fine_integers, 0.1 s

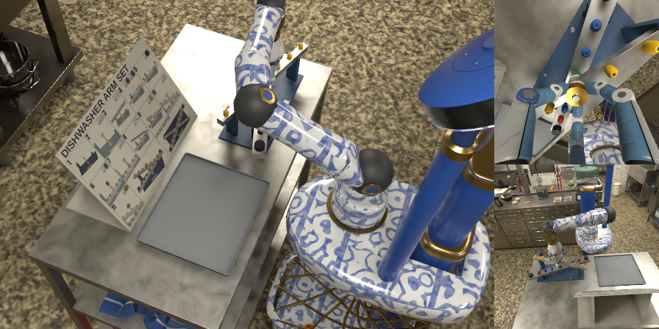R 419 -255 139, 0 0 -100, -99 -10 0, 28, tips 0 -22 146, 19 11 146, -18 12 146. Base. Camera 82 837 1360, 18 -53 -83, -93 -37 3
41914,-25463,13851,-23306,21018,-32,2755,0,-2170,14629,1869,1062,14579,-1839,1231,14580,0,0,0

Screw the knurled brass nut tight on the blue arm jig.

41925,-25460,14027,-23280,21049,-34,1673,0,-2275,14631,1768,1060,14581,-1746,1220,14582,3,-17,-3
